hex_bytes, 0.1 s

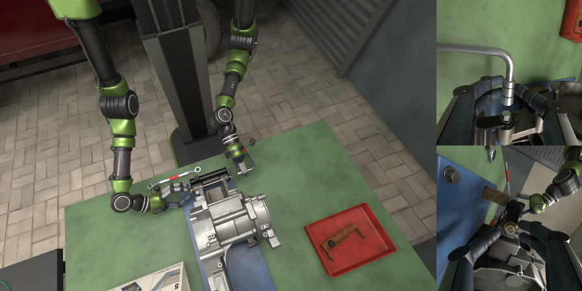R -166 818 197, 95 0 32, -15 -88 45, 30, tips 0 -24 146, 12 23 147, -12 23 146. L 61 813 277, 28 87 -41, 28 -49 -83, 14, tips 0 15 143, 12 -16 145, -12 -16 145. Base. Camera 1682, -4 90 44, 100 5 0

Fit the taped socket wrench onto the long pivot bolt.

800800800800800800C378008008008008008008008008007DE7F47F58017FB797FFA800800800800800800800800800800800800
